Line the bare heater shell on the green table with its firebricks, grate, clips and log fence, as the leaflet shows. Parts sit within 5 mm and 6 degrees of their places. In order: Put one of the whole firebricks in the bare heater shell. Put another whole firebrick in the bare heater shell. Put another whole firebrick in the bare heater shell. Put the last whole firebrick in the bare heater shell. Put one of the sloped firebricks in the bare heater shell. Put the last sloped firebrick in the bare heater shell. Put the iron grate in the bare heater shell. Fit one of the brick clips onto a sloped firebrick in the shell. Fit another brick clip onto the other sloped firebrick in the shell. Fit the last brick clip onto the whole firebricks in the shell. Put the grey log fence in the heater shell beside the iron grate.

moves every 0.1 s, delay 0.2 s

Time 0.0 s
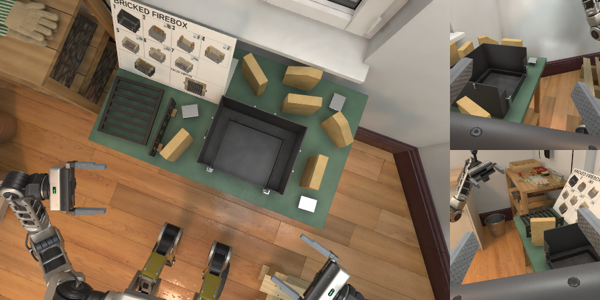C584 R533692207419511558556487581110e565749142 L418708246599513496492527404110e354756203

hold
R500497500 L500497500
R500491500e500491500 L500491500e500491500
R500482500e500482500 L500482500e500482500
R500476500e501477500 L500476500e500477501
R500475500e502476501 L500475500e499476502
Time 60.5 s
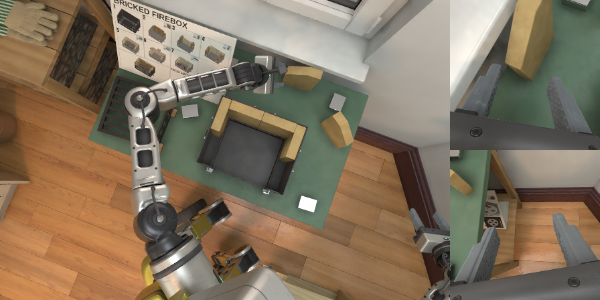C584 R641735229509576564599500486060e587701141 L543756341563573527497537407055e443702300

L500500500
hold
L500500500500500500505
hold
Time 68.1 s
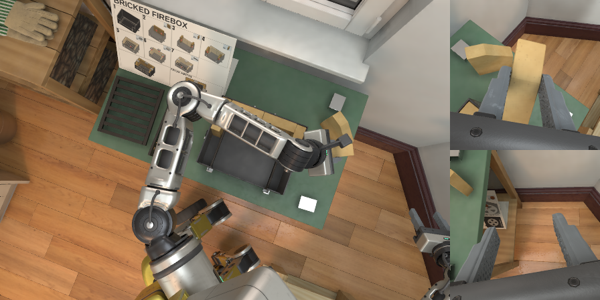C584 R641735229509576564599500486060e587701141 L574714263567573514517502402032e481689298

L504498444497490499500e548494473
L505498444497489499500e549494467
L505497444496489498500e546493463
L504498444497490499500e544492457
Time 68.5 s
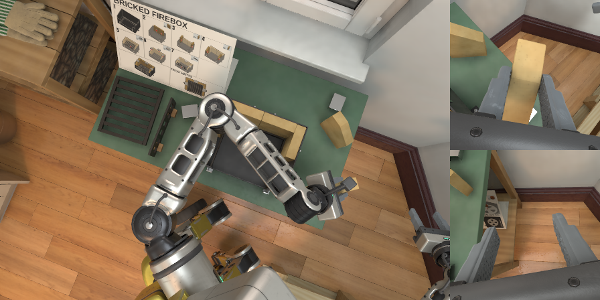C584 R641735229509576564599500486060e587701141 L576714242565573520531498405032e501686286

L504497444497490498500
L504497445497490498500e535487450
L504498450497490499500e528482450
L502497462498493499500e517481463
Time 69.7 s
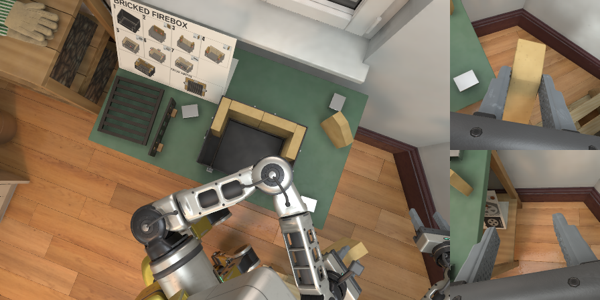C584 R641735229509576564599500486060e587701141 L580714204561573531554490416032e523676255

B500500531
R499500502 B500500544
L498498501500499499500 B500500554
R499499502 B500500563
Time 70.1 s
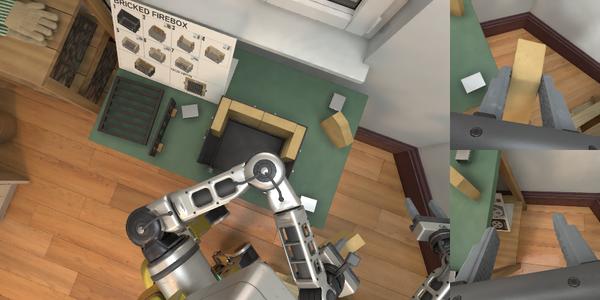C584 R634735247502576565600500497060e590701151 L576714214557573537563490423032e516676259

R499499501 B500500570
L499497500500500500500 B500500574
B500500576
B500500576
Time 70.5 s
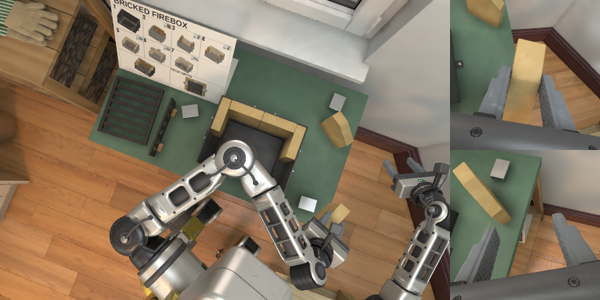C584 R618735275490576564599500515060e592701175 L566714233549573547576490436032e498676266

B500500574
B500500569
B500500561
R500499499 B500500552
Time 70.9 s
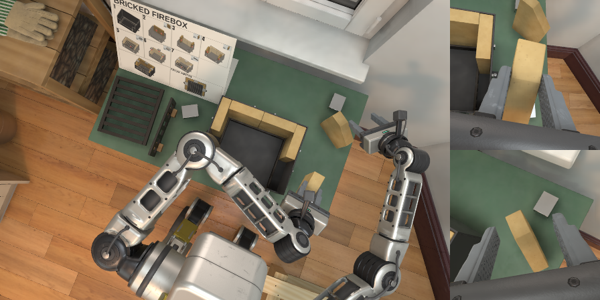C584 R592735304476577560593500536060e588701201 L551714251537573557588490454032e477676269

B500500541
R501499499 L501498498 B500500530
B500500517
R502500498 L501497498
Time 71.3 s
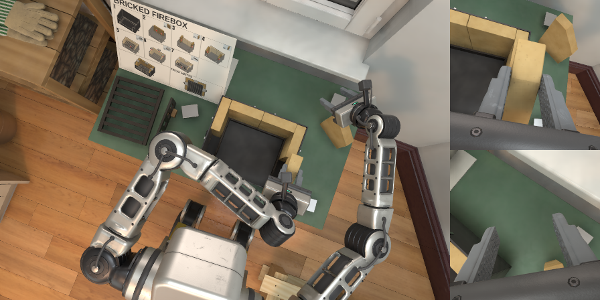C584 R573735319469577556587500549060e584701216 L540714261529573562594490467032e465676268

L500497498
hold
R499499500
hold
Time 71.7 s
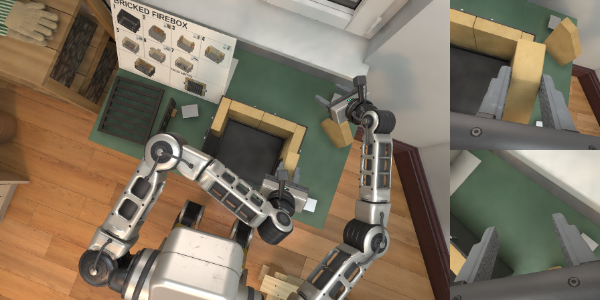C584 R574735319468576556587500549060e584701216 L540714261529573562594490467032e465676268

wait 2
L501507499
L502517499501501500500
L502523499501501500500
L502524500
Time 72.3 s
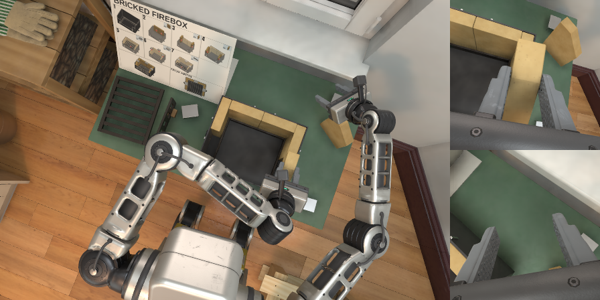C584 R573735319468576556587500549060e584701216 L540716261529573562594490467032e465678268

L502524500501500499500
L501524501502500499500
L501528500
L501534500
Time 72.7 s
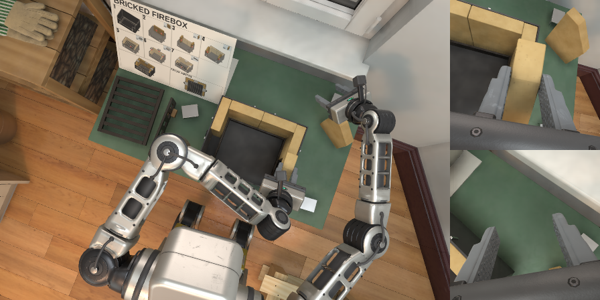C584 R573735319468576556587500549060e584701216 L541729261530572563593490466032e466684268

L502537499
L501537499
L501530499
L500522499
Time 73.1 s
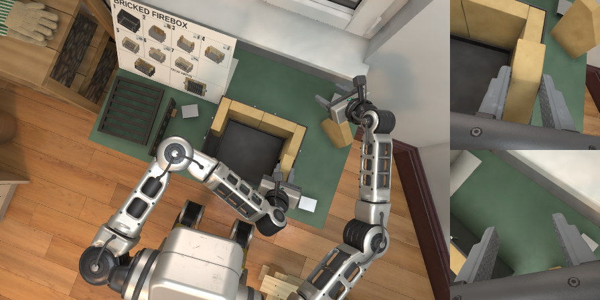C584 R573735319468576556587500549060e584701216 L542744261530571563593491466032e468693267

L500516499
L500514499
L500513499
L500510499
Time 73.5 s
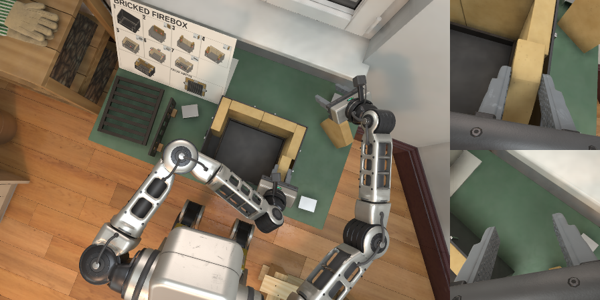C584 R573735319468576556587500549060e584701216 L542754261530571563593491466032e468698266

L499505499
hold
hold
hold
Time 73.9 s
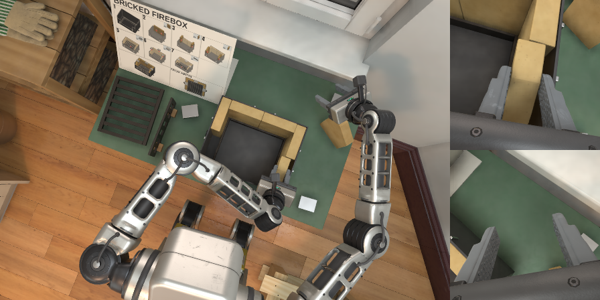C584 R573735319468576556587500549060e584701216 L542758261531571563593491465032e468699266

R507503492 L500501500500499500515
R516508483501499500500 L500499500500499500504
R527513473501497501500 L499492500
R534516467501497501500 L501483499500500500496
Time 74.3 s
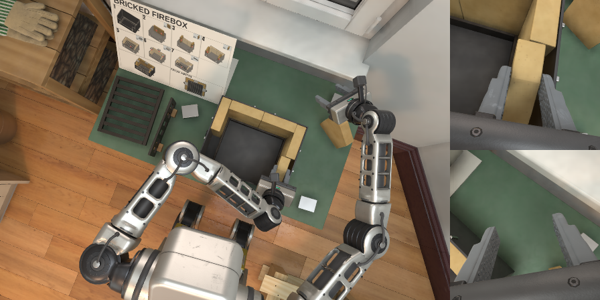C584 R575736316468576556587500549060e587702213 L542758262530571563594491466042e468699266

R537518463501497501500 L495477503501501500500
R533516465501497501500 L489472506501503500503e486479511
R525513474501497500500 L477471513500507501500
R516508483 L467471520500510501503
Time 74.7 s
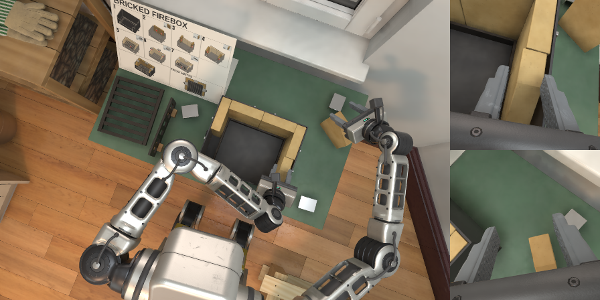C584 R590743302465575556585500553060e595707200 L541750262531571563593491464039e465694269

R507504492 L460474523500511501500
L459476524500512501500
L459477524501513502500e433479512
L459477524501512502505e432481505
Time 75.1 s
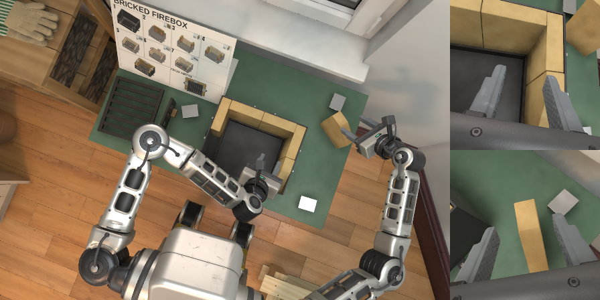C584 R595745296464575556584499555060e596708196 L527738270539571558587492451042e442684278

L459477524501512501500e430483497
L458477524500512501500
L458477523500512502500
L459477523501512501505
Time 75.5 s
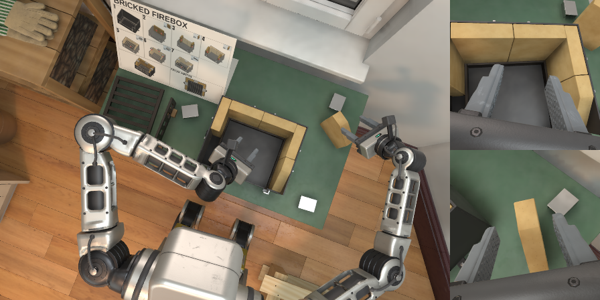C584 R596746296464575556584500555060e596708196 L509728280549571551576494435047e412677277

L459477524501513501500
L458477524501513501500
L458476524501512501500e455501469
L458477524501512502504e463503471
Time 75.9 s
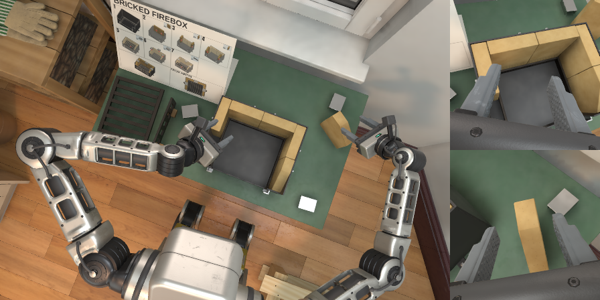C584 R595745296464575556584500555060e596708196 L491718290556571542563496422052e385677266

L458477524501513502500e470506474
L459477523501513501503e478507479
L460478522501513501500
L463480520501512501500
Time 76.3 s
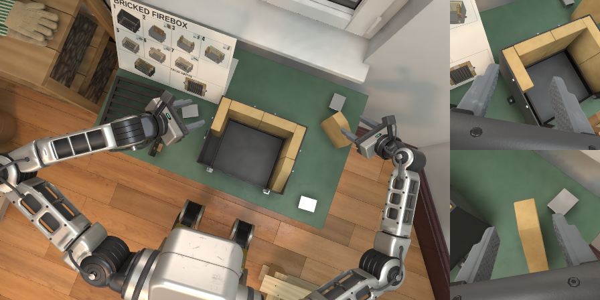C584 R596746296464575556584500555060e596708196 L472708301562572532548498412059e372679254

L472485515501509501500
L483491509501506501500
L492496504
hold
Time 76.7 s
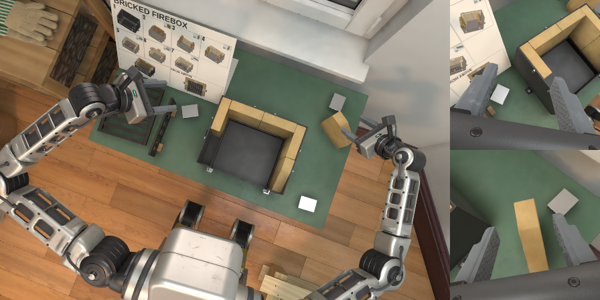C584 R595745296464575556584500555060e596708196 L458700308565572524534500406059e369680251

hold
hold
hold
hold
L501500501
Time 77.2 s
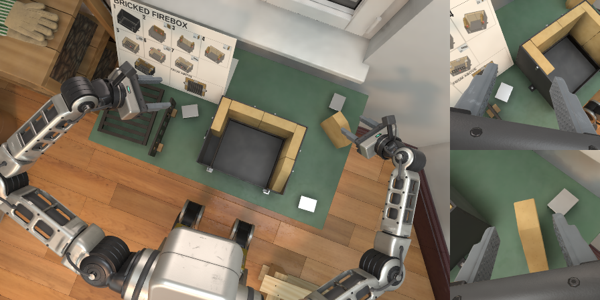C584 R595745296464575556584500555060e596708196 L457700309565572523533500406059e369680251

hold
hold
hold
R498508503500500501495
R496516507500500501490
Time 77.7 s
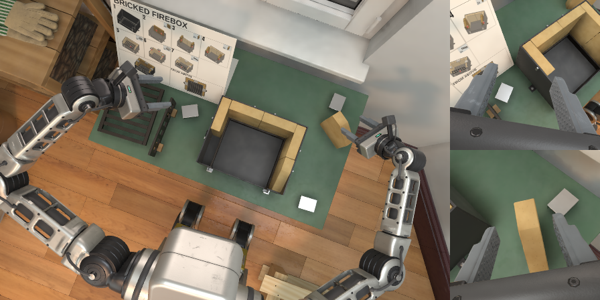C584 R595746296464575556584500554060e596708196 L457700309565572523533500406059e369680251

R495522508
R496523506
R498521503
R499517501
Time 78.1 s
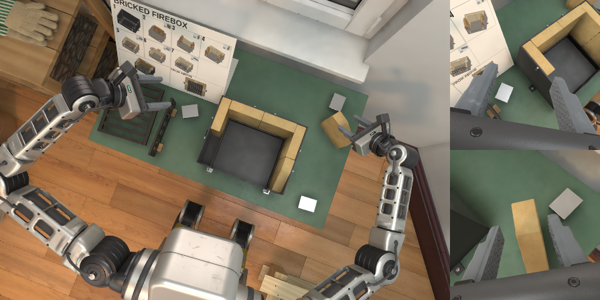C584 R594754299463574556584500555050e593711199 L457700309565572523533500406059e369680251

R500513501
R500510500
R500507500
hold
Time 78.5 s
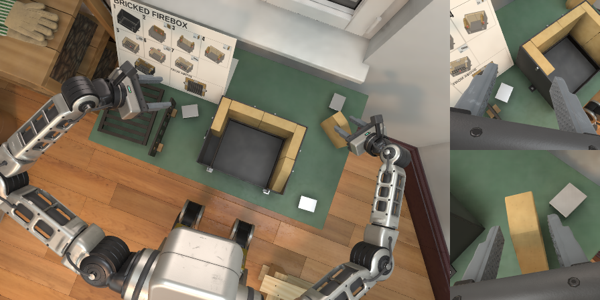C584 R594760299463574556584500555050e592713200 L457700309565572523533500406059e369680251

R500500500
R500499500500500500460
R500500500500500500460
R500500500500500500462
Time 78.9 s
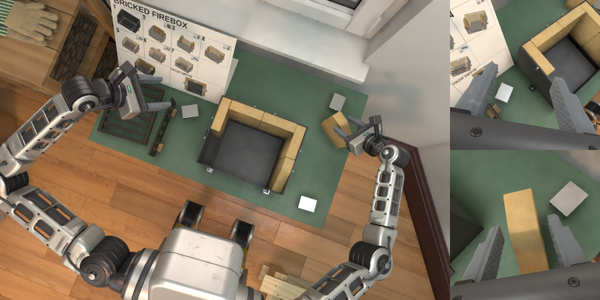C584 R594760299463574556584500555038e592714200 L457700309565572523533500406059e369680251

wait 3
R500489500
R500477500
R496460501501501500500 L500500499
R491449499501502500500
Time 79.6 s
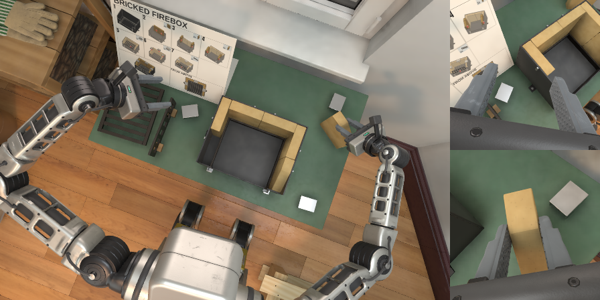C584 R594759299463575555584501555032e593712200 L458700309565572523533500406059e369680251

R484446497501504501500
R478447496501506501500
R473448495501506501500
R472447495500507501500
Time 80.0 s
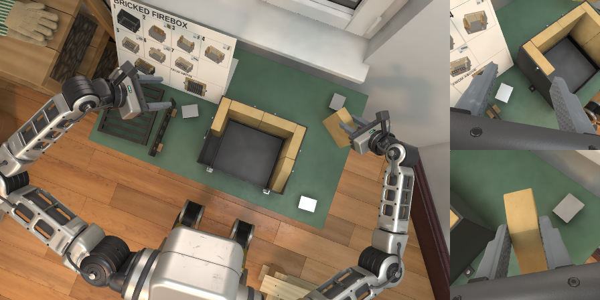C584 R587737298467575557587501549032e597705195 L458700309565572523533500406059e369680251

R468452495500508501500
R462459494501509501500
R454473492500511502500
R450484491500513502500
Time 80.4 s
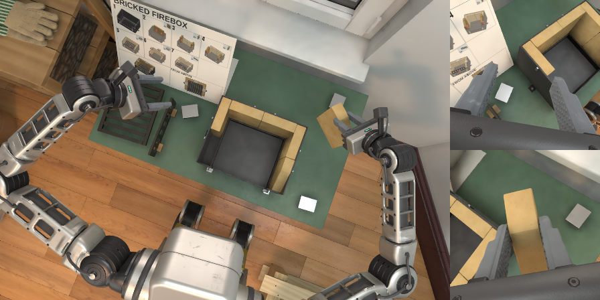C584 R576719296472575560591502540032e599698194 L458700309565572523533500406059e369680251

R446493491500514502500
R446496491500514502500
R445498490500513503500
R446498490500513503500
